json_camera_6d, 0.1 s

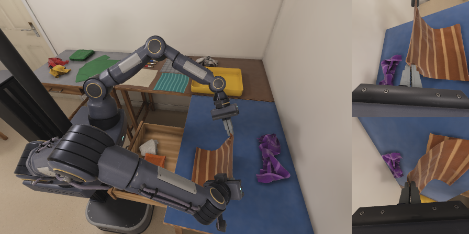R 200 233 603, 54 6 84, -83 22 52, 2. L 245 70 746, 28 96 5, -83 22 51, 2. Base. Camera 1589, -5 -69 -72
{"right": {"position": [0.200, 0.233, 0.603], "rotation": [0.152, 0.975, -0.163, -0.829, 0.215, 0.517], "gripper": 0.002}, "left": {"position": [0.245, 0.070, 0.746], "rotation": [-0.477, 0.185, -0.859, -0.832, 0.219, 0.510], "gripper": 0.002}, "base": [0.000, 0.000, 0.000]}

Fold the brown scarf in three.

{"right": {"position": [0.214, 0.244, 0.611], "rotation": [0.151, 0.975, -0.162, -0.829, 0.214, 0.516], "gripper": 0.000}, "left": {"position": [0.258, 0.083, 0.753], "rotation": [-0.476, 0.186, -0.859, -0.832, 0.221, 0.509], "gripper": 0.004}, "base": [0.000, 0.000, 0.000]}
